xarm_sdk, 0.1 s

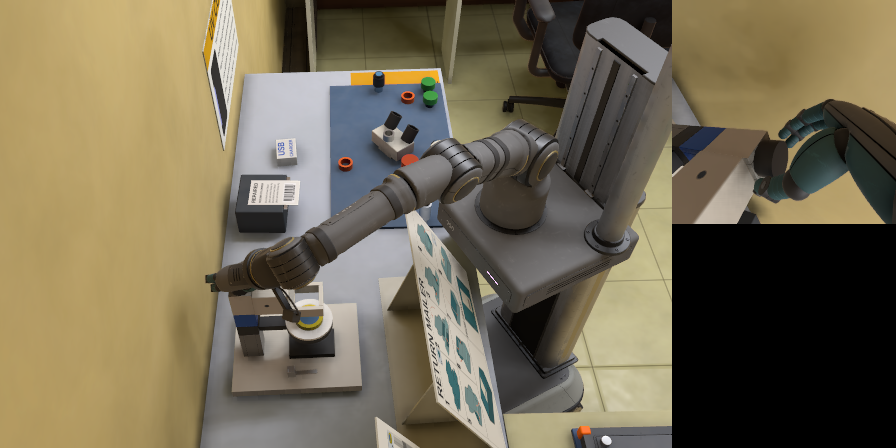R 656 -3 250, -21 -48 -85, 92 -40 0, 49, tips 12 9 105, 17 71 105, 4 69 106. Base. Camera 792 702 1225, -27 -59 -76, -89 45 -3
arm.set_servo_cartesian([655.8, -2.8, 250.2, -179.9, 31.9, 66.4])
arm.set_gripper_position(514)
arm.move_thumb(11.9, 8.9, 104.5)
arm.move_index(16.7, 71.3, 105.1)
arm.move_middle(3.6, 69.3, 105.7)
base.move(0.0, 0.0, 0.0)

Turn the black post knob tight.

arm.set_servo_cartesian([655.7, -3.0, 250.1, -179.9, 31.9, 73.4])
arm.set_gripper_position(491)
arm.move_thumb(12.7, 9.8, 104.5)
arm.move_index(17.1, 69.4, 105.1)
arm.move_middle(3.8, 69.2, 105.7)
base.move(-0.1, 0.0, 0.0)
